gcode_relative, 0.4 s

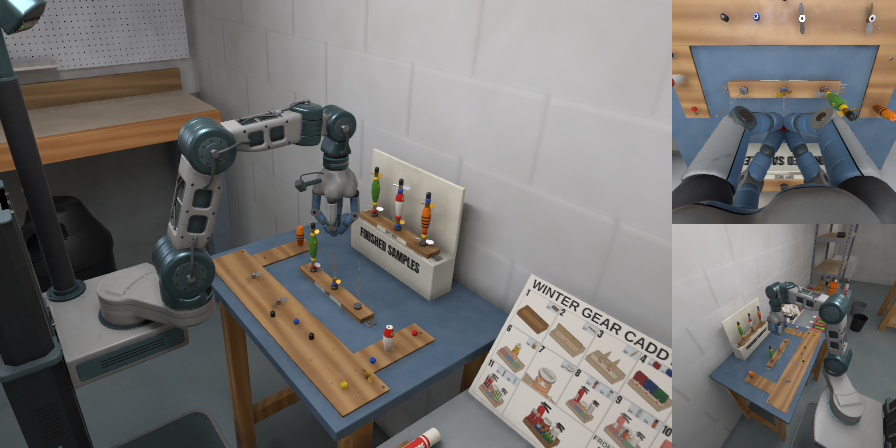R 522 -175 198, 0 0 -100, 70 71 0, 8, tips 0 -14 157, 13 0 157, 0 13 158, -13 0 157. Base. Camera -91 -1057 784, 50 72 -47, 82 -57 1

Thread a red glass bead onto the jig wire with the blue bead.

G91 G1 X-0.2 Y0.0 Z-22.5 A0.0 B0.0 C0.0 S0.0
